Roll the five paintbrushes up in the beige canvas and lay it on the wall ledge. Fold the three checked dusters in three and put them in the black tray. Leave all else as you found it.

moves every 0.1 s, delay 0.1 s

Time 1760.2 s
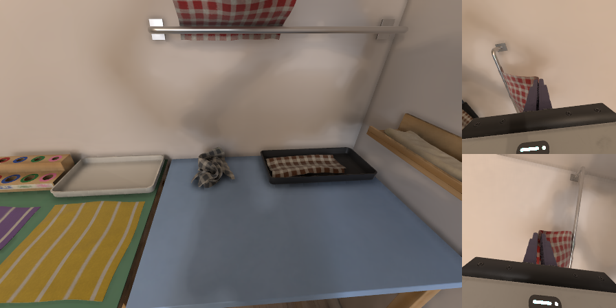C532 R526454361522504597501600495008e575487279 L474454357514505599499400505002e415507290 E500532

R504487481497500500500 L504487481497500500500
R504491483497500500500 L503491483
R503494487 L502494488498500500500
R501496493 L501497493
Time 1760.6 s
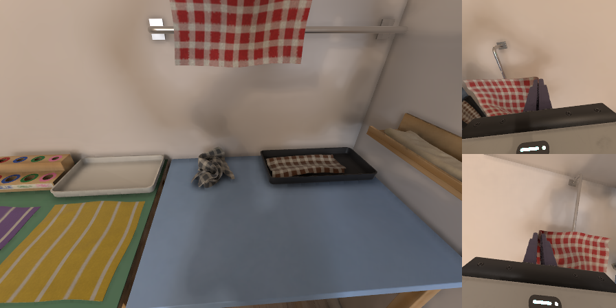C532 R527448353522509597501600490008e574483275 L476448349514509599499400509002e419500288 E500532

R500498497 L501499497
hold
R500500500499500500500
hold
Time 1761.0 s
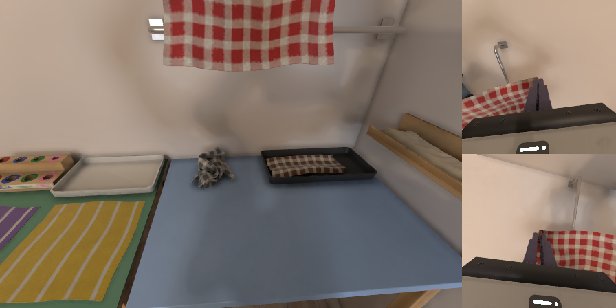C532 R528447351522510597501599490008e574482274 L476447347514510599499401510002e419498287 E500532

R500500500
hold
hold
hold
